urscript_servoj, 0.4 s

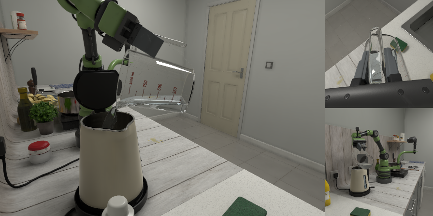R joints 65 26 82 39 84 57, 291 -270 372, 84 18 -50, 21 -98 -1, 22. Camera 379 -675 359, -16 95 -28, 99 17 2
servoj([1.1345, 0.4470, 1.4248, 0.6834, 1.4621, 0.9984])
rq_move(196)

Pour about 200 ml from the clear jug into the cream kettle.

servoj([1.1395, 0.4442, 1.4314, 0.6915, 1.4660, 0.9865])
rq_move(212)
